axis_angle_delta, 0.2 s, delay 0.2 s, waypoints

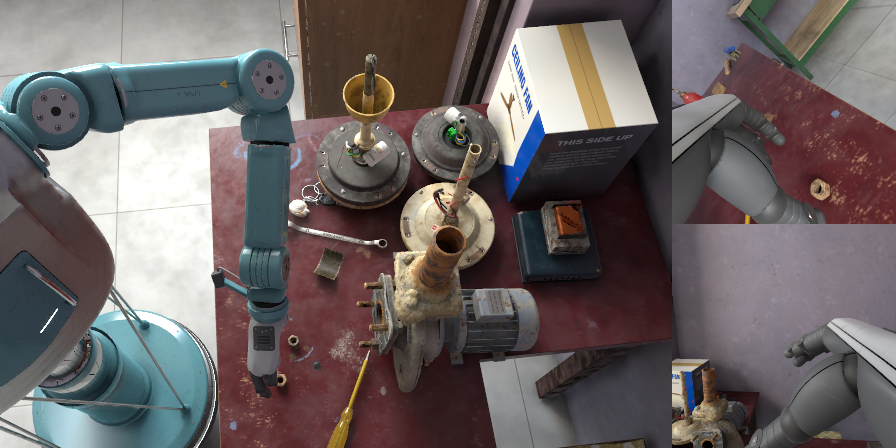R 425 -83 555, -12 79 -60, 81 43 40, 96, tips 15 -12 123, 21 106 124, 4 106 125. L 380 223 86, 8 -1 -100, -61 79 -5, 53, tips 16 0 124, 15 -91 125, 7 -43 74. Camera 633 92 1256, -26 32 -91, 78 63 0

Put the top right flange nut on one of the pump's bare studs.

right position: 0.0 0.1 0.0
left position: 1.2 0.4 -2.4; rotation: 0.07 1.00 -0.04 4.6; gripper: 4.3; thumb: 0.0 -0.8 0.0; index: 0.0 0.6 0.0; middle: 0.0 0.0 0.0
